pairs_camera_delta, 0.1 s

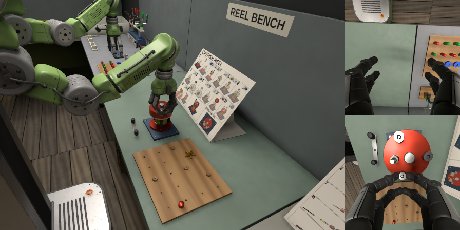R -38 -15 817, -6 82 57, 92 -17 34, 12, tips 19 -14 146, 18 14 146, -18 5 143, -18 -6 143. L -320 -355 1145, -5 82 57, -43 -54 73, 108, tips 18 62 147, 18 -62 146, -18 -62 147, -18 62 147. Base. Camera 588, 6 -82 -57

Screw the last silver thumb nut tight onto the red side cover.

R: position x=-9 y=+1 z=-2 rotation rx=-1.7 ry=+23.7 rz=+16.6 grip=-12 thumb thumb_x=+0 thumb_y=+13 thumb_z=-6 index index_x=+0 index_y=-20 index_z=-9 middle middle_x=+0 middle_y=-11 middle_z=-5 ring ring_x=+0 ring_y=+11 ring_z=-5 | L: position x=+0 y=+0 z=+0 thumb thumb_x=+1 thumb_y=+0 thumb_z=+0 index index_x=+0 index_y=+0 index_z=+1 middle middle_x=+0 middle_y=+0 middle_z=+0 ring ring_x=+0 ring_y=+1 ring_z=+0 | base forward=+0 left=+0 turn_left=+0.0
